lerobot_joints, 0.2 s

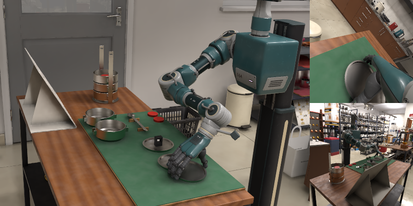R joints 64 -5 -93 91 25 -89 80, 452 227 24, 4 -9 -100, 97 26 2, 96, tips 15 -26 115, 22 119 116, 4 120 117, -12 120 113, -29 116 93. Torso joints 654. Base. Camera 1129 1317 737, -41 -85 -34, -91 41 5
{"j1.pos": 63.8, "j2.pos": -4.7, "j3.pos": -92.6, "j4.pos": 91.3, "j5.pos": 25.3, "j6.pos": -89.4, "j7.pos": 79.9, "grip.pos": 100, "thumb_x.pos": 15.0, "thumb_y.pos": -26.0, "thumb_z.pos": 115.2, "index_x.pos": 21.6, "index_y.pos": 119.2, "index_z.pos": 115.9, "middle_x.pos": 4.1, "middle_y.pos": 119.6, "middle_z.pos": 117.3, "ring_x.pos": -12.2, "ring_y.pos": 120.1, "ring_z.pos": 113.0, "little_x.pos": -28.7, "little_y.pos": 116.1, "little_z.pos": 92.9, "t1.pos": 654.2, "forward.pos": 0.0, "left.pos": 0.0, "turn_left.pos": 0.0}

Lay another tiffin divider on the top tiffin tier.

{"j1.pos": 64.1, "j2.pos": -5.5, "j3.pos": -92.9, "j4.pos": 90.3, "j5.pos": 25.6, "j6.pos": -90.4, "j7.pos": 79.3, "grip.pos": 100, "thumb_x.pos": 14.9, "thumb_y.pos": -26.1, "thumb_z.pos": 115.1, "index_x.pos": 21.6, "index_y.pos": 119.4, "index_z.pos": 115.8, "middle_x.pos": 4.1, "middle_y.pos": 119.5, "middle_z.pos": 117.4, "ring_x.pos": -12.2, "ring_y.pos": 120.2, "ring_z.pos": 112.9, "little_x.pos": -28.7, "little_y.pos": 115.4, "little_z.pos": 93.5, "t1.pos": 654.2, "forward.pos": 0.0, "left.pos": -0.1, "turn_left.pos": 0.0}
